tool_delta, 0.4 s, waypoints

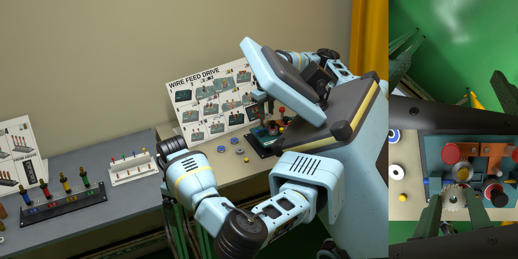R 164 968 1536, 0 100 0, 86 0 52, 33. L -152 869 925, 0 100 0, -53 0 -85, 110. Base. Camera 1118, -8 54 83, 99 14 0

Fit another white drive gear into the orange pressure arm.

R502577507500499499467 L500500500500500500500 B500500500
